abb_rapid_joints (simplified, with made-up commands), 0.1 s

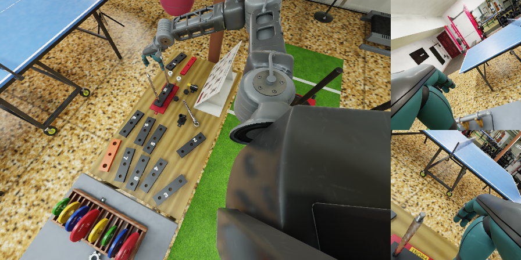R joints 84 101 -105 97 72 -35 24, 435 -646 299, -1 -2 -100, 95 -31 0, 78, tips 15 0 124, 23 94 126, 6 93 126, -10 41 66. L joints -10 77 19 137 45 -61 48, 498 341 505, 39 -1 -92, -92 0 -39, 96, tips 15 12 123, 21 -106 124, 4 -106 125, -13 -107 122. Torso joints 509. Base. Head -85 68. Camera 165 -57 888, 3 -37 -93, -100 -9 0
T_ROB_R: MoveAbsJ [84.2,101.1,-104.7,97.2,72.1,-34.9,24.4], v10, fine, tool0;
T_ROB_R: g_MoveTo 78.3;
T_ROB_R: Set_thumb [14.8,0.1,124.2];
T_ROB_R: Set_index [23.4,93.5,125.6];
T_ROB_R: Set_middle [6.0,93.2,125.6];
T_ROB_R: Set_ring [-10.1,40.5,65.6];
T_ROB_L: MoveAbsJ [-9.8,76.5,18.5,136.7,45.1,-61.2,48.4], v10, fine, tool0;
T_ROB_L: g_MoveTo 96.0;
T_ROB_L: Set_thumb [15.1,12.0,123.1];
T_ROB_L: Set_index [21.1,-105.7,124.2];
T_ROB_L: Set_middle [4.0,-106.2,125.3];
T_ROB_L: Set_ring [-12.5,-106.9,121.5];
Set_torso [509.0];
Set_base [0.0,0.0,0.0];
Set_head [-85.0,67.9];

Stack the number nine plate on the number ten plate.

T_ROB_R: MoveAbsJ [87.6,103.0,-99.8,101.7,73.3,-43.5,23.7], v300, fine, tool0;
T_ROB_R: g_MoveTo 78.5;
T_ROB_R: Set_thumb [14.8,-0.1,124.2];
T_ROB_R: Set_index [23.4,93.7,125.6];
T_ROB_R: Set_middle [6.0,93.4,125.6];
T_ROB_R: Set_ring [-10.1,41.0,65.3];
T_ROB_L: MoveAbsJ [-9.8,76.5,18.5,136.7,45.0,-61.2,48.4], v10, fine, tool0;
